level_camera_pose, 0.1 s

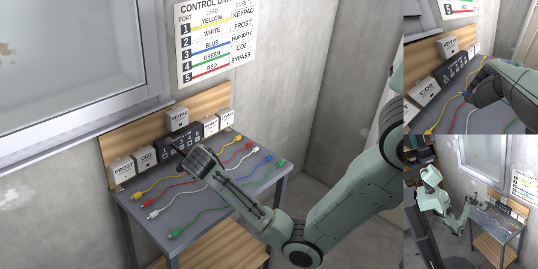R -72 722 839, -52 79 34, 59 4 81, 0, tips 20 44 148, 21 70 150, 8 54 75, -14 52 67. Base. Camera 834, -1 58 82, 100 1 0
R482681460448579534559504581000t500500500i500500500m500500500r500500500 B500500500

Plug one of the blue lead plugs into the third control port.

R485680470458579545575503566000t502516494i503485495r500499500
